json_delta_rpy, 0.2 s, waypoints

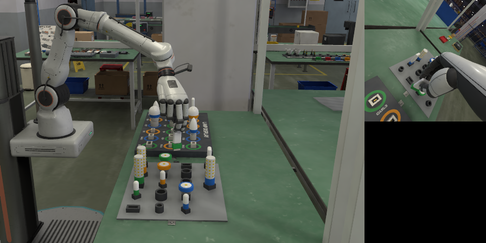R 622 -213 161, 0 -1 -100, 37 -93 1, 9, tips 21 51 176, 33 81 178, 9 82 177, -14 58 82, -31 58 75. Base. Camera 678 -1632 662, -3 95 -32, 100 3 1

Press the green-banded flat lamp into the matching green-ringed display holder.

{"arm": {"position": {"x": -17.3, "y": 17.4, "z": 8.2}, "rotation": {"roll": 0.5, "pitch": 0.0, "yaw": 9.3}, "grip": 0.00, "thumb": {"thumb_x": 2.3, "thumb_y": 20.4, "thumb_z": -6.9}, "index": {"index_x": -2.1, "index_y": -11.7, "index_z": -4.1}, "middle": {"middle_x": -1.0, "middle_y": -10.1, "middle_z": -5.0}, "ring": {"ring_x": -0.6, "ring_y": 0.6, "ring_z": -1.2}, "little": {"little_x": 0.2, "little_y": 0.7, "little_z": -2.1}}, "base": {"forward": 0.0, "left": 0.1, "turn_left": 0.0}}
